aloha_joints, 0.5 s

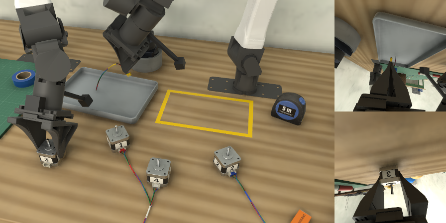R joints 38 14 118 15 114 32, 410 -88 20, 64 -1 -77, 2 100 0, 42. L joints 65 -10 128 29 69 -26, 155 -3 76, -12 -61 -79, 99 -13 -4, 1. Camera 797 250 509, -75 -17 -64, -22 97 0
[1.127, -0.166, 2.240, 0.501, 1.197, -0.453, 0.01, 0.660, 0.250, 2.054, 0.264, 1.985, 0.557, 0.56]

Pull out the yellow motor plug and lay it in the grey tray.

[1.129, -0.142, 2.380, 0.368, 1.207, -0.499, 0.00, 0.661, 0.250, 2.055, 0.263, 1.988, 0.557, 0.42]
